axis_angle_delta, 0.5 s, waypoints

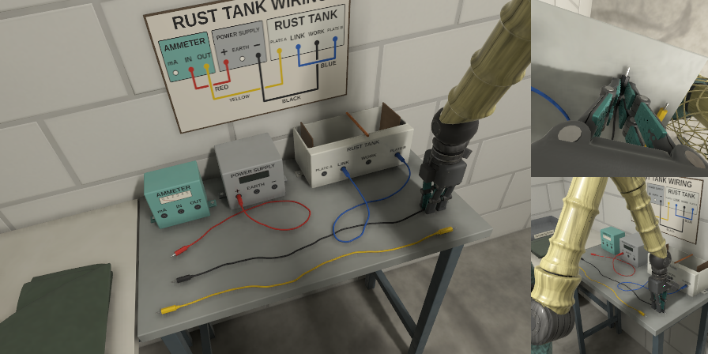R 534 -370 838, 0 0 -100, -94 35 0, 10. Camera 202 278 1503, 67 -37 -64, -56 -82 -11

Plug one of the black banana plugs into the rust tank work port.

position: 1.2 0.2 3.2; rotation: -0.39 -0.53 0.75 6.9; gripper: 0.0
